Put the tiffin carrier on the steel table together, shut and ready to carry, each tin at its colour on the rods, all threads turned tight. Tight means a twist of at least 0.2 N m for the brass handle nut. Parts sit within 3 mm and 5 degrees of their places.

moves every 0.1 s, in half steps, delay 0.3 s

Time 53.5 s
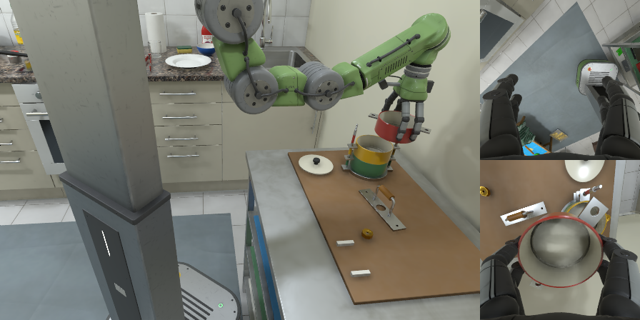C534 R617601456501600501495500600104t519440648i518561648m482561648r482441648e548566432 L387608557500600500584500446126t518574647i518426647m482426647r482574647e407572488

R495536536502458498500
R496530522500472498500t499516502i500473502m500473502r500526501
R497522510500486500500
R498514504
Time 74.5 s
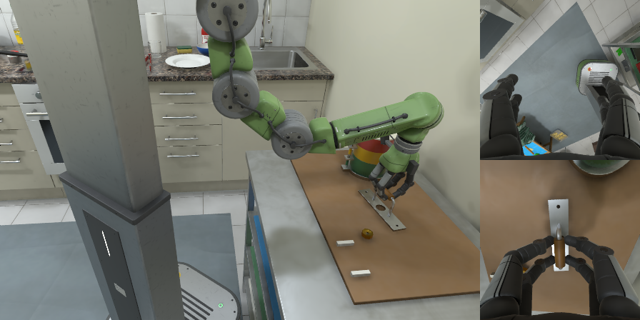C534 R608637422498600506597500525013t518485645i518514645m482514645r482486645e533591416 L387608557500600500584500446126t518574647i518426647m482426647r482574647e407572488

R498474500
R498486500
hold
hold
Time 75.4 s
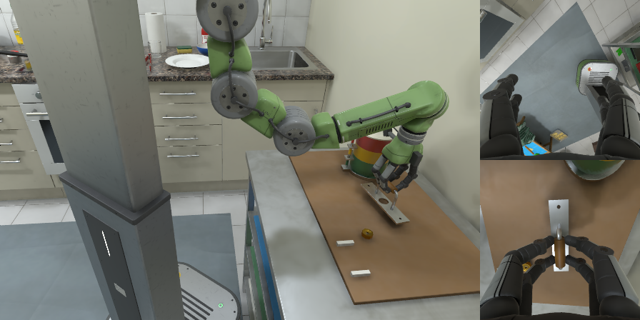C534 R608631422498600506597500525013t518485645i518514646m482514645r482486645e534589416 L387608557500600500584500446126t518574647i518426647m482426647r482574647e407572488

R498416544500460500500
R498408560500446500500
R500406570498438500500
R499406576500434500500
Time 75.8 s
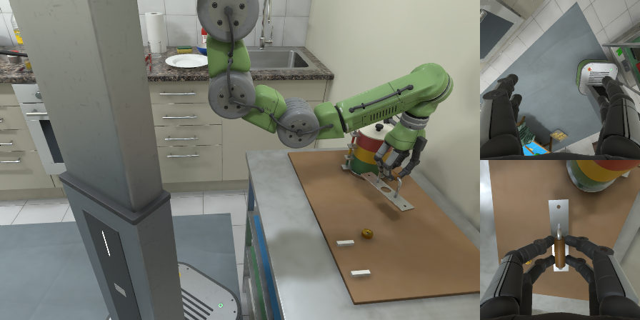C534 R607617427498600505591500540013t518485645i518514646m482514645r482486645e537580418 L387608557500600500584500446126t518574647i518426647m482426647r482574647e407573488

R501412578500434500500
R505422581500432502500
R508438583500432502500
R514458586502434502500
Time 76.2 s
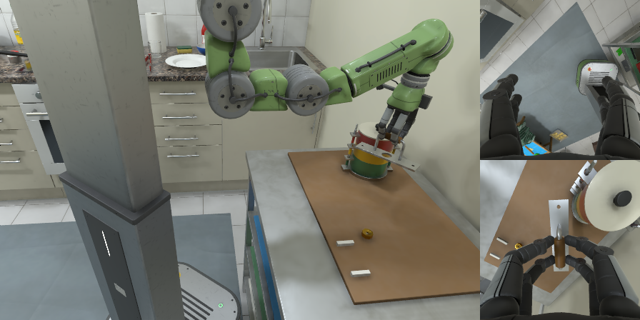C534 R608598443496600502563501578013t518485645i518514646m482514645r482486645e539561425 L387608557500600500584500446126t518574647i518426647m482426647r482574647e407573488

R518476586502438502500
R517488576502448502500
R513498559502458500500
R509514537502472500500
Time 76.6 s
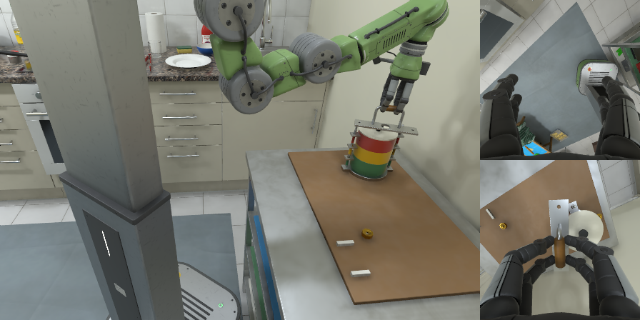C534 R610588459493600500525502597013t518485645i518514646m482514645r482486645e544550432 L387608557500600500584500446126t518574647i518426647m482426647r482574647e407573488

R505526516502486500500
R500526504
R498518500
hold
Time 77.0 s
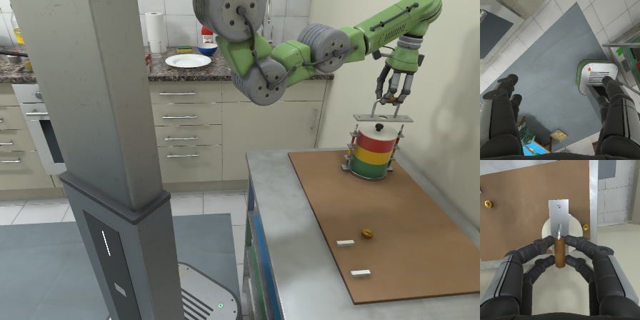C534 R613590470492600498497502600013t518485645i518514646m482514645r482486645e550547440 L387608557500600500584500446126t518574647i518426647m482426647r482574647e407573488

hold
R498500498
hold
hold
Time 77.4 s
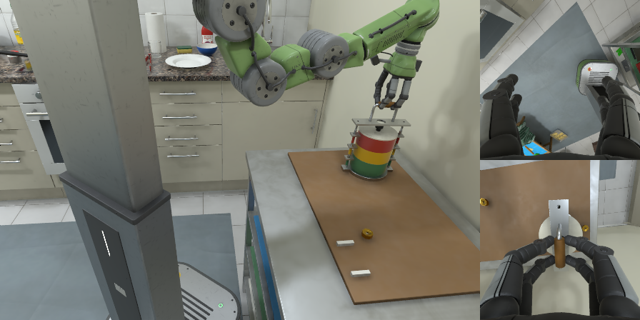C534 R613592471492600499497501600013t518485645i518514646m482514645r482486645e550550440 L387608557500600500584500446126t518574647i518426647m482426647r482574647e407572488

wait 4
R498500498502500498500
R496500498e494498497
R496502498e494494497
R498506500e498498500
R498508500e498504500
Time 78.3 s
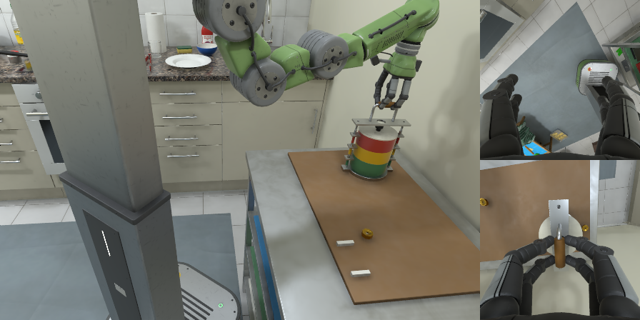C534 R613592471493600500497500600013t518485645i518514646m482514645r482486645e549550439 L387608557500600500584500446126t518574647i518426647m482426647r482574647e407572488

R498510498e498506500
R498510498e498506500
R498510498e500504500
R498510498
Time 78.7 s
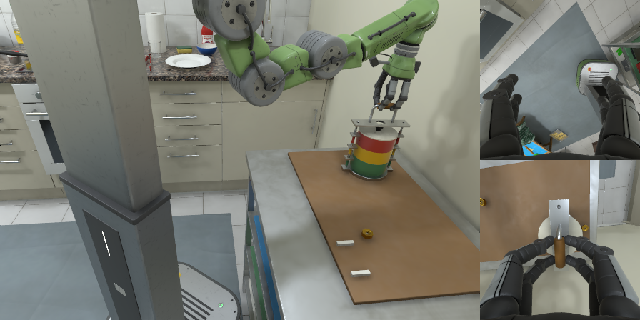C534 R613594471493600500497500600013t518485645i518514646m482514645r482486645e549551439 L387608557500600500584500446126t518574647i518426647m482426647r482574647e407572488

R498512498
R498512498
R498512498
R498510498
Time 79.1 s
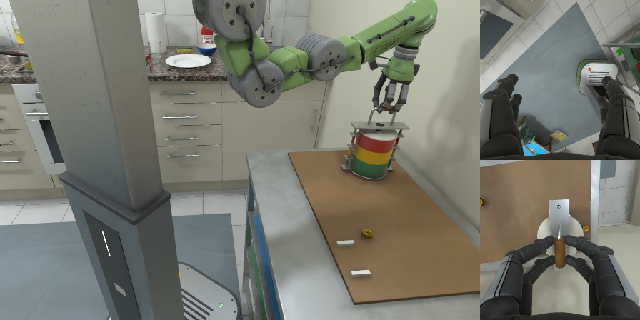C534 R613596471493600500497500600013t518485645i518514646m482514645r482486645e549552439 L387608557500600500584500446126t518574647i518426647m482426647r482574647e407572488

R498510498
R498508498
hold
hold
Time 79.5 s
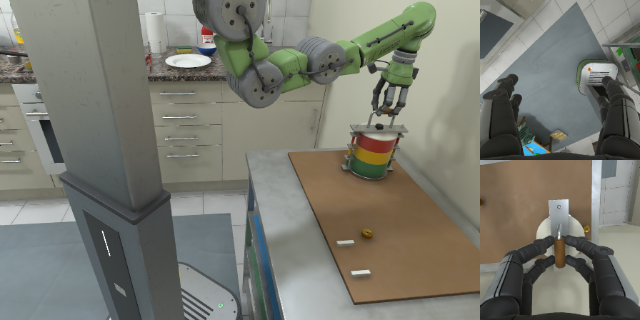C534 R613598470493600500497500600013t518485645i518514646m482514645r482486645e549554439 L387608557500600500584500446126t518574647i518426647m482426647r482574647e407572488

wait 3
R498502500500498500500t500506498i500491497m500491497r500509497
Rt500499500i500499500m500499500r500501500
Ri500501500m500501500r500499500
R498504498500502500500t500498500i500501500m500502500r500499500
Rt500498500i500502500m500502500r500498500
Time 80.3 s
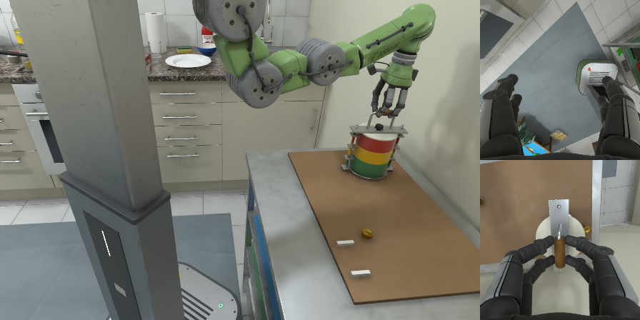C534 R613599471493600500497500600013t518485645i518514646m482514645r482486646e549554439 L387608557500600500584500446126t518574647i518426647m482426647r482574647e407572488

R500498498500498500500t500498500i500503500m500502500r500498500
R500476496t500495500i500507500m500506500r500494500
R499456492r500494500
R500454480500496498500t500496501m500505501
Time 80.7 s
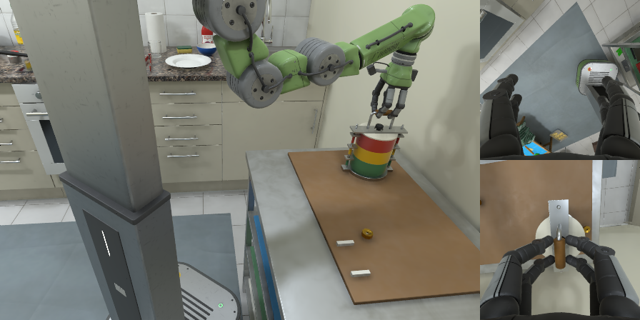C534 R612599471493600499497500600018t518482646i518516646m482517646r482483646e549554439 L387608557500600500584500446126t518574647i518426647m482426647r482574647e407572488

R502462460500488498500i500503501m500503501r500497501
R505476428502478498500t500498501
R507488400502472498500t500499500i500501500
R505498382502466498500m500501500
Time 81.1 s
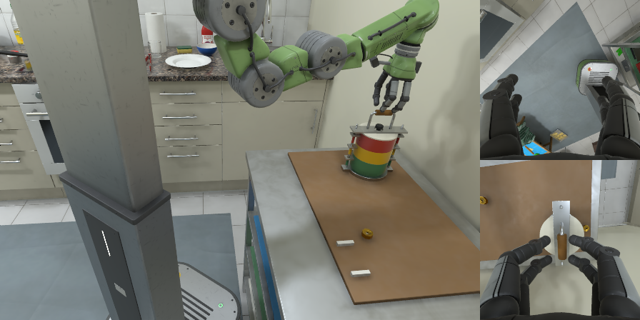C534 R613591468494600499494500600029t518477646i518523646m482522646r482478646e548548437 L387608557500600500584500446126t518574647i518426647m482426647r482574647e407572488

R502504374502462498500e481504444
R491518375502460498500e477520446
R481532380500460498500
R468548389500462498500
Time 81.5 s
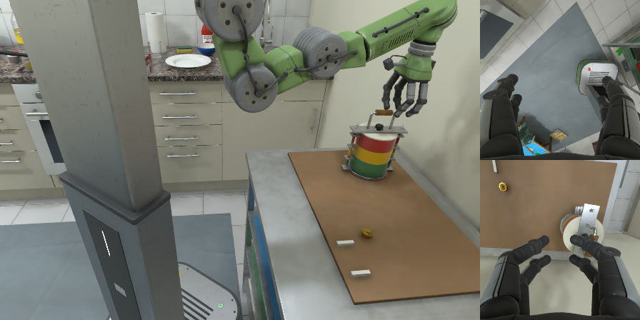C534 R614588450496600500475499597031t518476647i518524646m482523647r482476647e545547429 L387608557500600500584500446126t518574647i518426647m482426647r482574647e407572488

R457560398500464496500
R446574407498466496500
R441580418498468498500
R441586424500468498500
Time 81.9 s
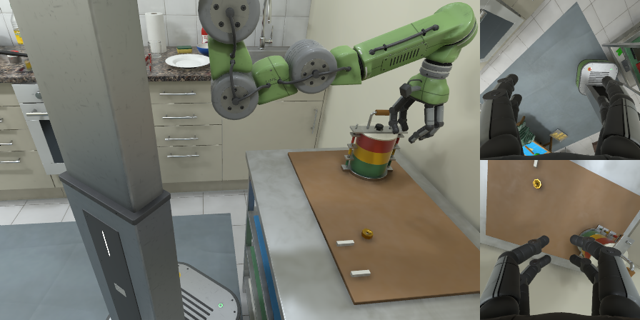C534 R609596422498600501446498584032t518476647i518524646m482524647r482476647e535555416 L387608557500600500584500446126t518574647i518426647m482426647r482574647e407573488

R444592429500472498500
R453602441498478500500
R466606459498482500500
R480594476
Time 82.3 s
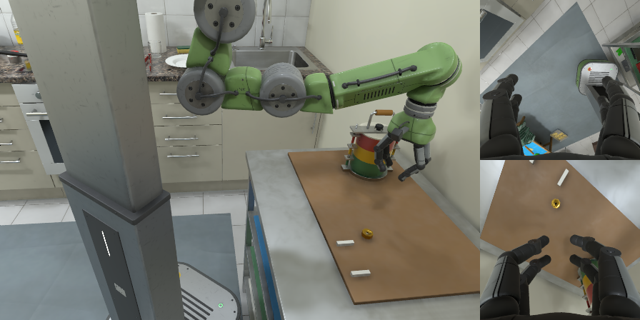C534 R599611406500600501429499570032t518476647i518524646m482524647r482476647e524564412 L387608557500600500584500446126t518574647i518426647m482426647r482574647e407573488

R491574489500496500500
R498550496
R500526498
R500510500
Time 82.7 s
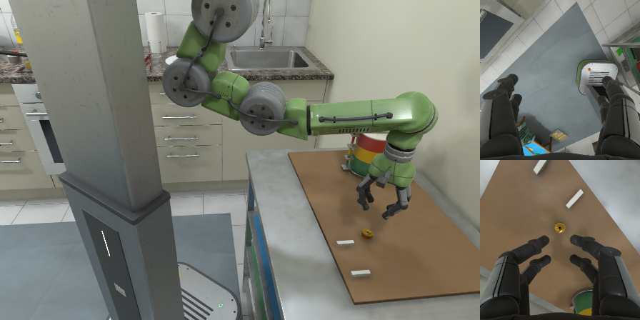C534 R591633397500600501420500560032t518476647i518524646m482524647r482476647e515575411 L387608557500600500584500446126t518574647i518426647m482426647r482574647e407573488

Re496536502
hold
Re498524502
Re498516502
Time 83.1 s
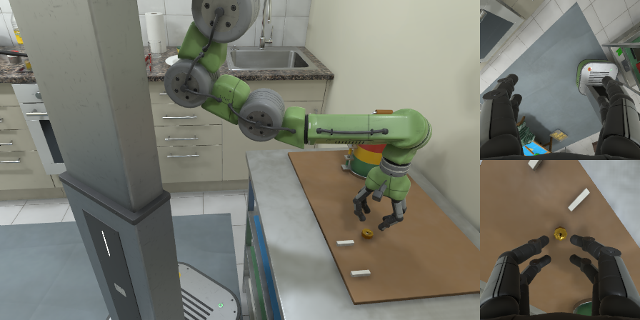C534 R591638396500600501420500560032t518476647i518524646m482524647r482476647e515577411 L387608557500600500584500446126t518574647i518426647m482426647r482574647e407573488

hold
hold
hold
hold
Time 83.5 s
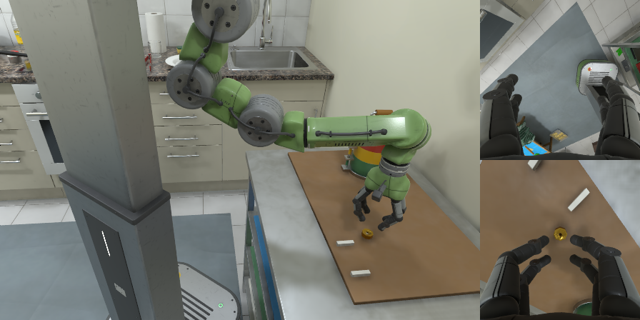C534 R591638396500600500420500560032t518476647i518524646m482524647r482476647e515580411 L387608557500600500584500446126t518574647i518426647m482426647r482574647e407573488

hold
R500502500
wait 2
R500522504498496500500
R501542506498492500500
R501550506500494500500
R502546502
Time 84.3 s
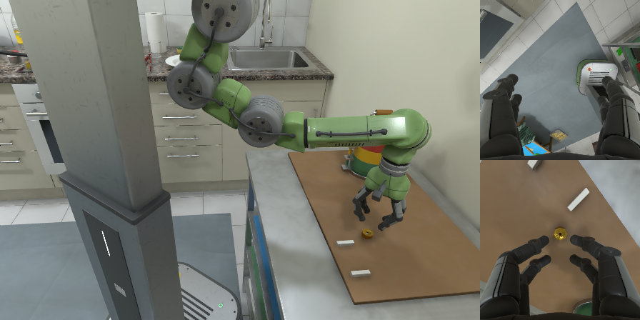C534 R591639396500600500420500560032t518476647i518524646m482524647r482476647e515581411 L387608557500600500584500446126t518574647i518426647m482426647r482574647e407573488

R500534502500498498500
R500520500
hold
hold
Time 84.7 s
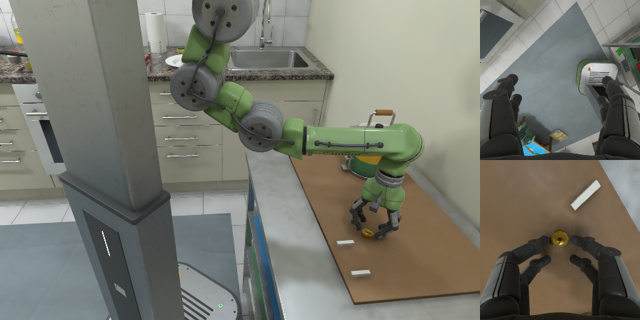C534 R591649398500600500418500557032t518476647i518524646m482524647r482476647e515584411 L387608557500600500584500446126t518574647i518426647m482426647r482574647e407573488

hold
Rt500505500i500496500m500495500r500506500
hold
Rt500505500i500496500m500495500r500506499
Rt500505500i500496500m500495500r500505499
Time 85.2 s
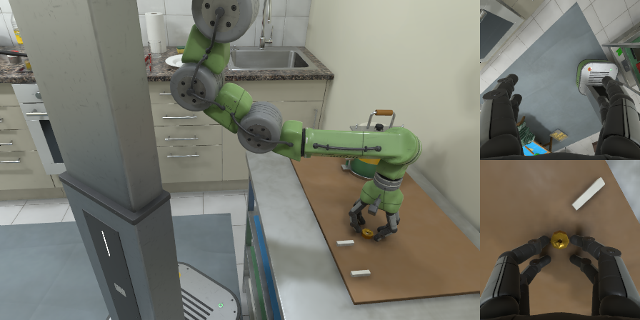C534 R591650398501600500417501556032t518476647i518524646m482524647r482476647e515585411 L387608557500600500584500446126t518574647i518426647m482426647r482574647e407573488

Rt500501500i500499500m500495500
Rt500505498i500493498m500494498r500507498
Rt500509496i500485495m500488495r500513495
Rt500514494i500480492m500484492r500518492
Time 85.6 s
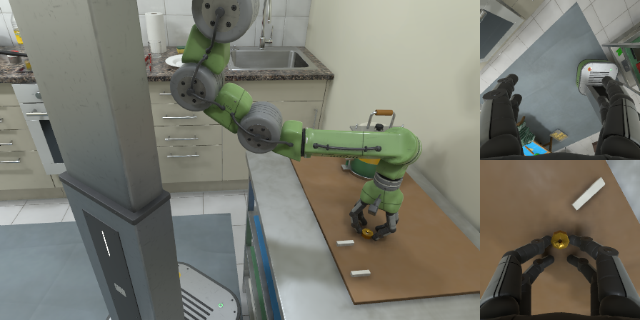C534 R591650398501600500417501556023t518481647i518521647m482519647r482483646e515585411 L387608557500600500584500446126t518574647i518426647m482426647r482574647e407573488

R498492500t500513495m500487494r500513494
R498474500t500514495i500479492m500491496r500509496
R500468500r500508497
R500476500
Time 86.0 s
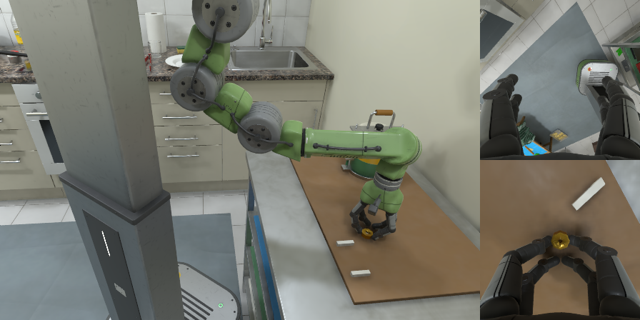C534 R591650398501600500417501556020t518483646i518519646m482507642r482495642e515585411 L387608557500600500584500446126t518574647i518426647m482426647r482574647e407573488

R500488498
R500496498
hold
Ri500481493m500492497r500507497
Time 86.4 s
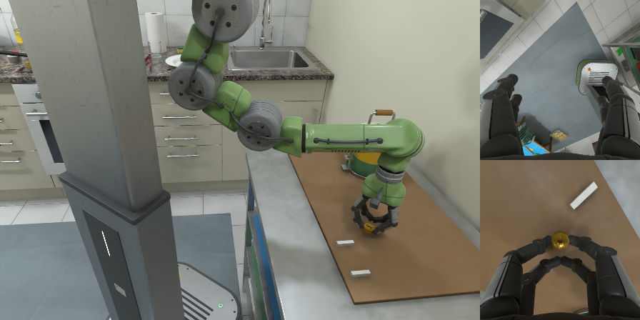C534 R591644398501600500417501556020t518483646i518519646m482507642r482495642e515583411 L387608557500600500584500446126t518574647i518426647m482426647r482574647e407573488

hold
R500488502
R502464504t500512495i500482493m500493497r500506497
R511438513m500494497
